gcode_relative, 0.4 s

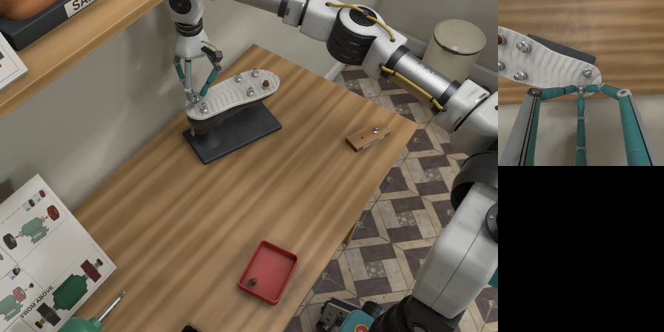R 737 -60 187, -1 0 -100, 51 86 -1, 20, tips 0 -16 199, 14 8 200, -14 8 200. Base. Camera 113 537 1071, 35 -47 -81, -78 -63 3

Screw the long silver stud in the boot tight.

G91 G1 X-0.4 Y0.0 Z0.2 A0.4 B0.1 C46.2 S20.1
